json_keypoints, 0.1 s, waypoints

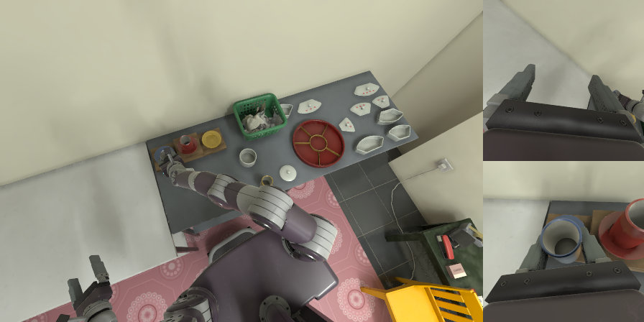R 651 70 98, 79 9 -60, 11 -99 0, 56. L 342 448 272, 95 13 -28, 22 -92 33, 94. Base. Camera 154 20 1092, 28 -22 -93, -53 -85 4
{"right": {"points": [555.5, 59.4, 169.9, 646.3, 108.1, 97.6, 654.8, 32.2, 97.5]}, "left": {"points": [228.0, 432.4, 304.9, 354.9, 395.8, 290.5, 329.6, 500.4, 252.9]}, "base": [0.0, 0.0, 0.000]}

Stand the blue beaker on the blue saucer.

{"right": {"points": [586.5, 61.9, 160.4, 678.4, 105.5, 88.6, 685.4, 39.6, 88.3]}, "left": {"points": [227.8, 433.2, 304.8, 354.4, 395.7, 290.3, 329.9, 500.7, 253.2]}}
